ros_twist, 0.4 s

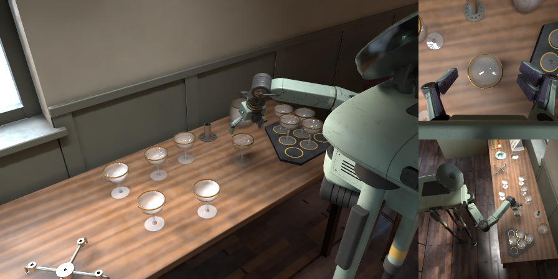R 755 -120 161, 40 -9 -91, -21 -98 0, 114. Base. Camera -134 710 900, 68 -50 -55, -60 -80 -1

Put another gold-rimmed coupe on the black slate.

twist: {linear: {x: 0.000, y: 0.000, z: 0.000}, angular: {x: 0.00, y: 0.00, z: 0.00}}
gripper: {position: 0.114}
cmd_vel: {linear: {x: 0.012, y: 0.017}, angular: {z: 0.000}}
